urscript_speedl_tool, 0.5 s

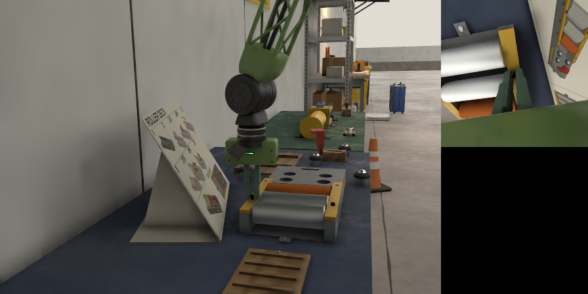R 64 328 967, 0 100 0, -97 0 23, 8. Base. Camera 384, -1 21 98, 100 3 0

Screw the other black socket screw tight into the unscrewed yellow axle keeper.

speedl(in_tool([0.001, 0.001, 0.000, 0.01, 0.00, 1.55]), a=5)
rq_move(241)
set_base([0.000, 0.000, 0.000])
